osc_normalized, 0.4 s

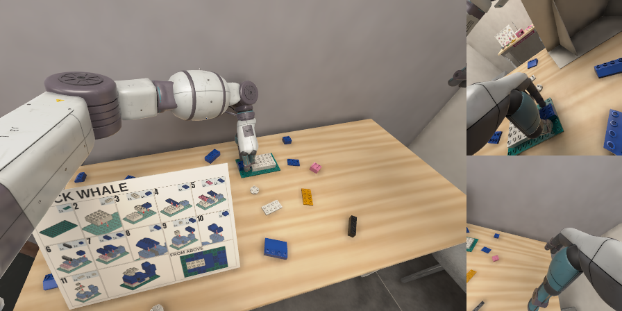R 655 -397 404, 0 0 -100, 100 0 0, 119, tips 21 -14 152, 30 130 154, 6 130 155. L 726 66 31, 0 0 -100, 90 44 0, 20, tips 21 -30 153, 22 -86 155, 9 -56 79. Base. Head 11 46. Camera 226 15 595, 68 13 -72, 19 -98 0

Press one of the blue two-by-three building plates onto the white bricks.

[0.000, 0.000, 0.000, 0.000, 0.000, 0.000, -1.00, 0.000, 0.000, 0.000, 0.000, 0.000, 0.000, 0.000, 0.000, 0.000, 0.000, 0.000, 0.107, 0.000, 0.000, 0.000, 0.65, 0.000, 0.000, 0.000, 0.004, -0.007, 0.001, 0.000, -0.002, 0.053, 0.000, 0.000, 0.000, 0.000, 0.000]
